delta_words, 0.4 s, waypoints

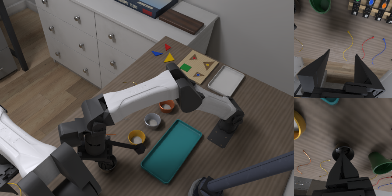R -73 781 395, -9 100 -3, 6 -2 -100, 0. L -269 681 286, 0 100 0, -60 0 -80, 75. Camera 808, 5 76 65, 100 -6 0

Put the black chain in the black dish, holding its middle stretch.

R down 2 open 19 L right 0
